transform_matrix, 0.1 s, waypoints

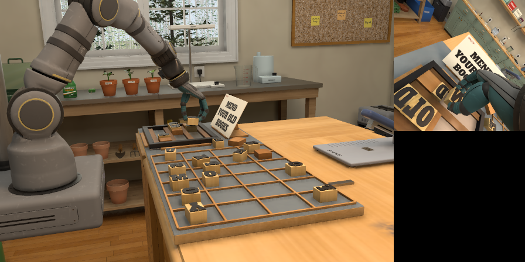R 454 293 73, -13 1 -99, 99 0 -13, 29, tips 12 18 105, 17 60 105, 3 61 105. Base. Camera 224 -803 297, 21 95 -23, 97 -23 -4
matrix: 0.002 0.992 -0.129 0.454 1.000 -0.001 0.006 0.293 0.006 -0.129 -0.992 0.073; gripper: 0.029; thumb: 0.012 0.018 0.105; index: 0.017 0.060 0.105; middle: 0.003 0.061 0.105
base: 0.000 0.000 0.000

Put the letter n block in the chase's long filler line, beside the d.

matrix: 0.008 0.992 -0.125 0.455 1.000 -0.007 0.004 0.292 0.003 -0.125 -0.992 0.071; gripper: 0.015; thumb: 0.014 0.031 0.101; index: 0.017 0.052 0.103; middle: 0.003 0.055 0.103
